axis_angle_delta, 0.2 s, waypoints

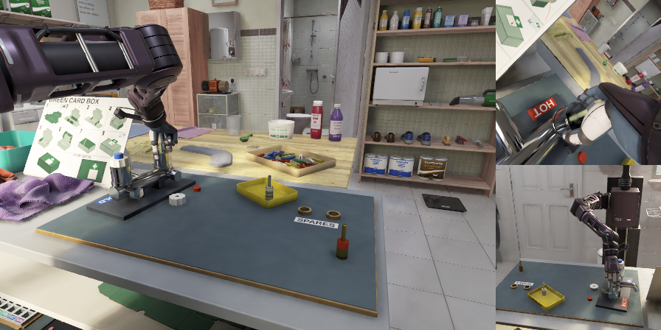R 650 -37 916, 0 0 -100, 98 17 0, 44, tips 13 10 104, 20 66 105, 5 66 105, -8 34 53, -18 33 48. Base. Camera -88 -573 1155, 90 32 -30, 34 -94 -1

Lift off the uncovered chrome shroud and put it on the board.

position: 0.0 0.0 1.0; gripper: 2.8; thumb: 0.0 1.6 -0.2; index: -0.1 -0.9 -0.1; middle: 0.0 -0.9 -0.2; ring: 0.0 0.0 -0.2; little: 0.1 0.0 -0.1
base: 0.0 0.0 0.0
